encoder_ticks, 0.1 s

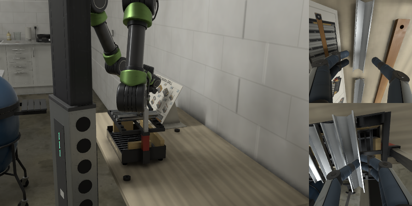R joints -51 -33 134 17 -60 154, 219 -3 228, 4 7 -100, -29 -95 -8, 0, tips 0 -7 145, 12 6 147, -12 7 146. L joints 18 22 53 -21 -106 -33, 487 393 63, 3 -1 -100, -97 25 -3, 54, tips 0 36 145, 12 -35 146, -12 -35 147. Torso joints 830. Base. Camera -629 -1388 728, 54 80 -26, 83 -55 2
1470,1675,3570,2247,1370,3800,0,0,-7,145,12,6,147,-12,7,146,2258,2294,2648,1814,836,1667,54,0,36,145,12,-35,146,-12,-35,147,830,0,0,2048

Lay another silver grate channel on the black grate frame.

1472,1659,3552,2257,1421,3789,0,0,23,124,12,-21,131,-12,-18,132,2258,2294,2649,1814,836,1668,54,0,36,145,12,-35,146,-12,-35,147,830,0,0,2048
